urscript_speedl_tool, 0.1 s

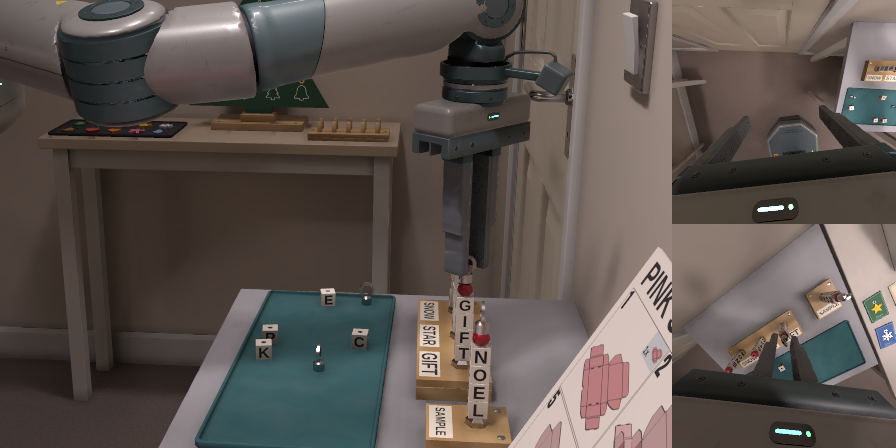R 137 323 931, 0 100 0, -73 0 -69, 24. L 80 154 1449, 0 100 0, 9 0 -100, 128. Camera 468, 0 29 96, 100 0 0

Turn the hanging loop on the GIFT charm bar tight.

speedl(in_tool([0.000, 0.000, 0.000, 0.00, 0.00, -1.46]), a=5) # right
rq_move(208) # right
speedl(in_tool([0.000, 0.000, 0.000, 0.00, 0.00, 0.00]), a=5) # left
rq_move(0) # left
